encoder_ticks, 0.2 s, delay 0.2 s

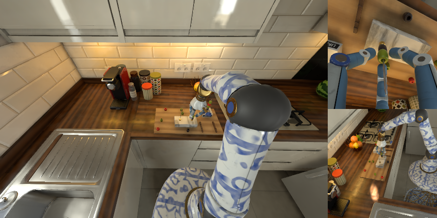R joints -7 18 -2 102 6 57 -90, 508 58 1011, 4 8 -100, -3 100 8, 27, tips 0 -21 147, 18 11 147, -18 10 147. Torso joints 522. Base. Camera 19 165 1547, 68 12 -72, 18 -98 0
1973,2255,2027,3205,2112,2702,1027,27,0,-21,147,18,11,147,-18,10,147,522,0,0,2048

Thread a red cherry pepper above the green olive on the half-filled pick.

1967,2223,2030,3117,2097,2824,1051,28,0,-22,147,19,11,147,-19,10,147,522,0,0,2048
